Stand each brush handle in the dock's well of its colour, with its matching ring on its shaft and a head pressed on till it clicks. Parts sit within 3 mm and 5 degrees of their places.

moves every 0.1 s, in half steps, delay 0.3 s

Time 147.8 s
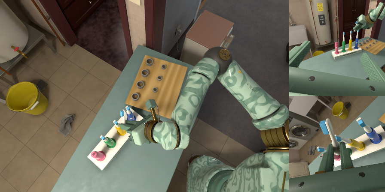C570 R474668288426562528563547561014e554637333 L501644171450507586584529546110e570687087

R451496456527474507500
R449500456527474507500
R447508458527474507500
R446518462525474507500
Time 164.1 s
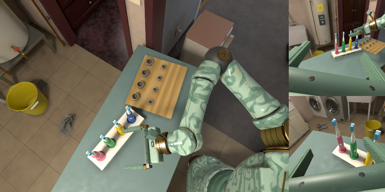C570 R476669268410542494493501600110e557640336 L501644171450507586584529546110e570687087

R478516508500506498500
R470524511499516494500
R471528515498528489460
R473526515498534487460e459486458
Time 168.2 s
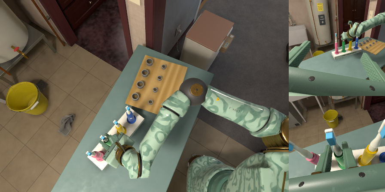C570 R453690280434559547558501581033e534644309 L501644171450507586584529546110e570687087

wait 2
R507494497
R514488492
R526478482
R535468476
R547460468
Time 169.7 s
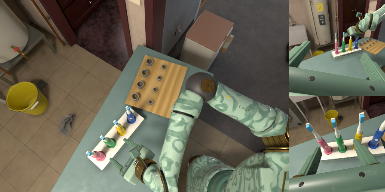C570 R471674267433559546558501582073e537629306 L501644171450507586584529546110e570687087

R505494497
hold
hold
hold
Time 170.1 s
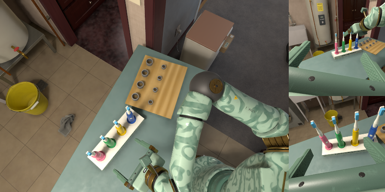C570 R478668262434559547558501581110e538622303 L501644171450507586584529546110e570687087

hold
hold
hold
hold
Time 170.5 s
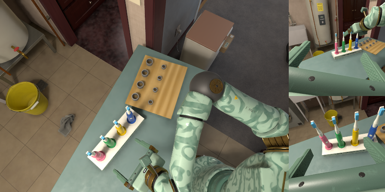C570 R478668262434559547558501581110e538622303 L501644171450507586584529546110e570687087

hold
hold
hold
hold
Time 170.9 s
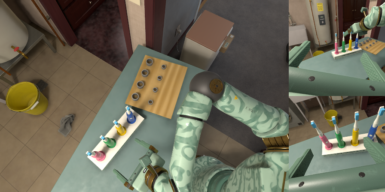C570 R478668262434559547558501581110e538622303 L501644171450507586584529546110e570687087

done
